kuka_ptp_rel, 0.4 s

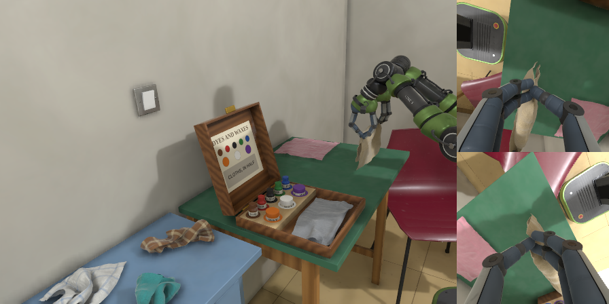R joints -5 9 120 -20 -92 -156, 530 -223 959, 0 0 -100, -89 45 0, 0, tips 0 -5 143, 12 6 145, -12 3 145. L joints -34 18 106 -26 -92 -145, 533 -24 959, 0 0 -100, 99 16 0, 0, tips 0 4 142, 12 -7 144, -12 -6 144. Torso joints 625. Base. Camera 185 1164 1357, 61 -71 -34, -78 -62 -10

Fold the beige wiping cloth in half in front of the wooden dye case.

R: PTP_REL {A1 -6.28, A2 -2.29, A3 3.00, A4 -3.03, A5 -2.02, A6 3.30}
R: GRIP(0.4)
L: PTP_REL {A1 2.77, A2 -5.41, A3 7.83, A4 1.27, A5 -1.28, A6 -2.68}
